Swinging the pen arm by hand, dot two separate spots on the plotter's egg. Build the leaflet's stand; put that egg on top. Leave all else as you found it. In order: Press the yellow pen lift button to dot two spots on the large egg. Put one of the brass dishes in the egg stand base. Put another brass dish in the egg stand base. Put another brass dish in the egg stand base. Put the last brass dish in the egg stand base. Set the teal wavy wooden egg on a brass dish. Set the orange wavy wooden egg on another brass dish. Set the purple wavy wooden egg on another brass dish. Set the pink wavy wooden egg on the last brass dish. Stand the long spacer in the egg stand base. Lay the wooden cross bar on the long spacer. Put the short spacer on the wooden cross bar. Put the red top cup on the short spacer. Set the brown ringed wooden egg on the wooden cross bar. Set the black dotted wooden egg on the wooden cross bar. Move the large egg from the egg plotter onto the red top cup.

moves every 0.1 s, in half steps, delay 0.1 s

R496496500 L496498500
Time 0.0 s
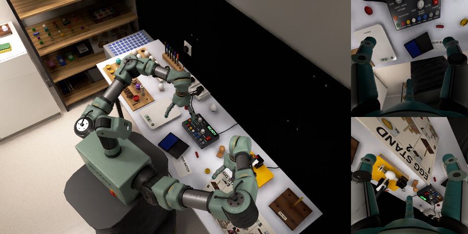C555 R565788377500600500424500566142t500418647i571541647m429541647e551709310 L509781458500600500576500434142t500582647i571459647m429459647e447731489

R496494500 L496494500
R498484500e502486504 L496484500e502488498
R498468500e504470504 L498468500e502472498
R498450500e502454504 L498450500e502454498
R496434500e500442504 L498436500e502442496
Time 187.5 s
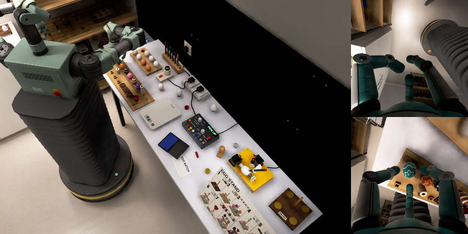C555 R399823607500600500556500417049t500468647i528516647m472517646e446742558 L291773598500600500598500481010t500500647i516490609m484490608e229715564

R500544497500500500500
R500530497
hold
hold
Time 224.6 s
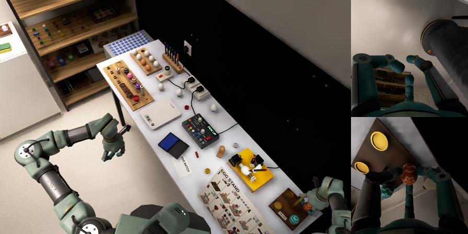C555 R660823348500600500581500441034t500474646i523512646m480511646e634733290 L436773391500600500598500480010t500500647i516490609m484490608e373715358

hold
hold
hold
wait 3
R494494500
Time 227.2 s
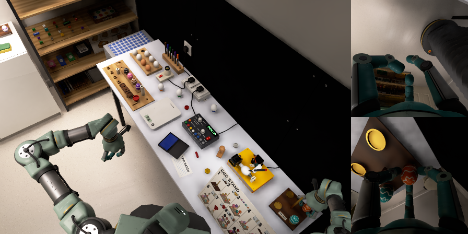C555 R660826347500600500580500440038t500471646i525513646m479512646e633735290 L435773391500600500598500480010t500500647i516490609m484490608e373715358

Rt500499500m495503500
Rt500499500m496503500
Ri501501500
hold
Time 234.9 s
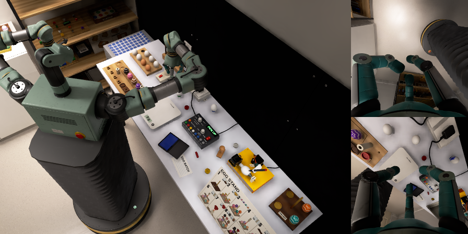C555 R498776520500600500581500441049t500468646i528516646m472516646e525715455 L332773537500600500598500481010t500500647i516490609m484490608e269715504

hold
hold
hold
hold
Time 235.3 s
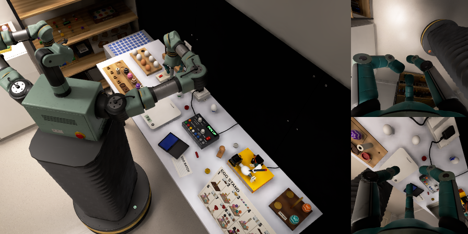C555 R497776521500600500581500441049t500468646i528516646m472516646e525715456 L332773538500600500598500481010t500500647i516490609m484490608e269715504

hold
hold
hold
R481502506500498500500
R461506514500496500500
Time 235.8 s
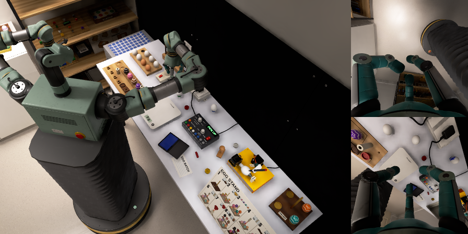C555 R497776521500600500581500441049t500468646i528516646m472516646e525715455 L332773537500600500598500481010t500500647i516490609m483490608e269715504

R428512528500494500500
R399516544500492500500
R370516557500488500500
R351516566500486500500
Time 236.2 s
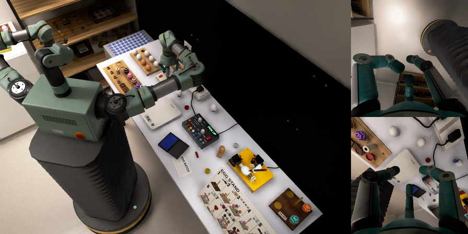C555 R489778524500600500582500443049t500468646i528516646m472516646e522715462 L332773537500600500598500481010t500500647i516490609m483490608e269715504

R339518570500486500500
R339528570501486501500
R347556564501486501500
R363586558501488501500
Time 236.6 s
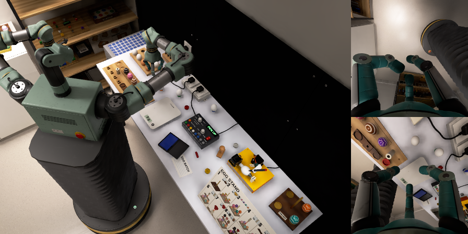C555 R466781535501600499586499449049t500468646i528516646m472516646e510716480 L331773537500600500598500481010t500500647i516490609m484490608e269715504

R383618548501490501500
R404638540501492501500
R427644530501492501500
R447638522
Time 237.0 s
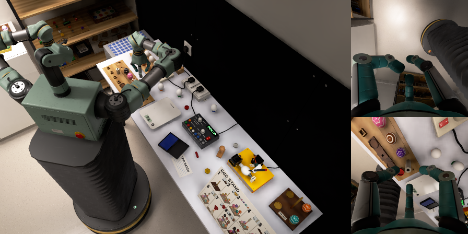C555 R447796544500600499589500454049t500468646i528516646m472516646e495726494 L331773537500600500598500481010t500500647i516490609m484490608e269715504

R467614511
R483586505
R494550500
hold
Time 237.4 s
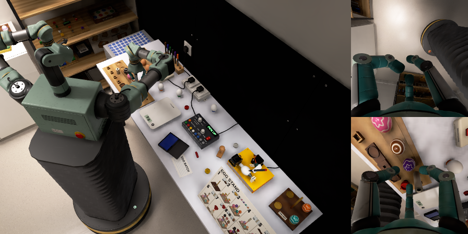C555 R440816547500600499590500456049t500468646i528516646m472516646e487738498 L331773537500600500598500481010t500500647i516490609m484490608e269715504

R502508496
hold
hold
hold
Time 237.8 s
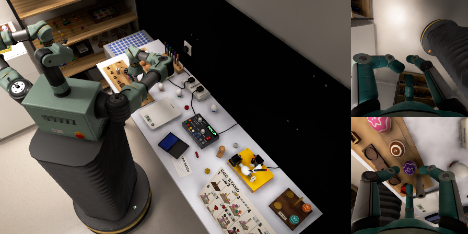C555 R439819547500600500590500456049t500468646i528516646m472516646e487741498 L331773537500600500598500481010t500500647i516490609m484490608e269715504

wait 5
R503510497
R501524499501498499500
R501542499
R501550499
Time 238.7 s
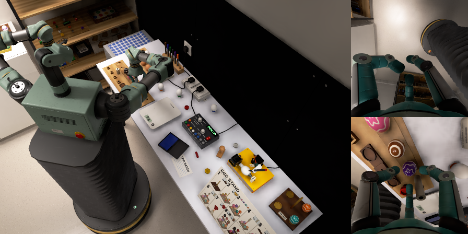C555 R439821547500600500590500457049t500468646i528516646m472516646e487741498 L331773537500600500598500481010t500500647i516490609m484490608e269715504

R503550497
R502544496500500500500
R501530499
R500516497
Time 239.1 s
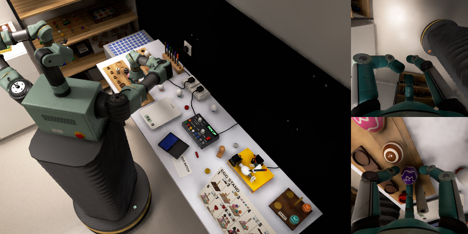C555 R440829547500600500590500457049t500468646i528516646m472516646e485746498 L331773537500600500598500481010t500500647i516490609m484490608e269715504

hold
hold
hold
Rt500503500i497498500m503498500
Rt500504500i496498500m504498500
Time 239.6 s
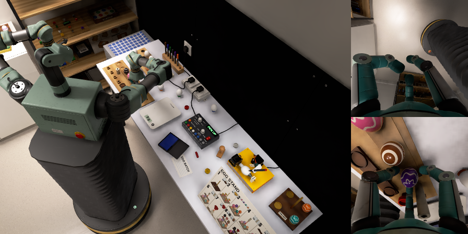C555 R439830547500600500590500457049t500468646i528516646m472516646e484748498 L331773537500600500598500481010t500500647i516490609m484490608e269715504

Ri496498500m504498500
Rt500504500i496498500m504498500
Rt500504500i496498500m504498500
Rt500504500i496498500m504498500
